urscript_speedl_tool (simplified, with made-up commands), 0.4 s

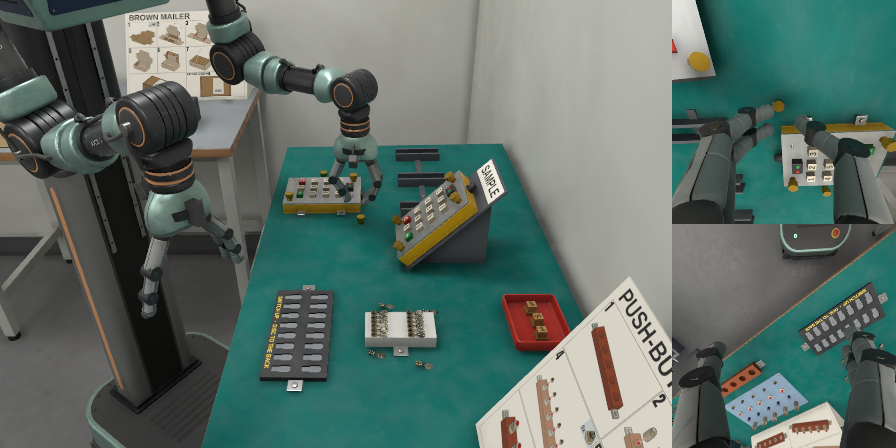R -218 477 627, 0 100 0, 61 0 79, 126, tips 0 -75 146, 12 74 147, -12 74 147. L 19 610 1071, 0 100 0, -99 0 14, 22, tips 0 20 145, 12 -19 146, -12 -19 146. Base. Camera 679, -2 54 84, 100 4 0

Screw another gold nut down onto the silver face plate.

right: speedl(in_tool([0.000, 0.000, 0.000, 0.00, 0.00, 0.00]), a=5)
right: rq_move(0)
right: set_thumb([0.000, 0.000, 0.000])
right: set_index([0.000, 0.000, 0.000])
right: set_middle([0.000, 0.000, 0.000])
left: speedl(in_tool([0.003, -0.012, 0.001, -0.01, 0.00, -0.18]), a=5)
left: rq_move(209)
left: set_thumb([0.000, 0.000, 0.000])
left: set_index([0.000, 0.000, 0.000])
left: set_middle([0.000, 0.000, 0.000])
set_base([0.000, 0.000, 0.000])
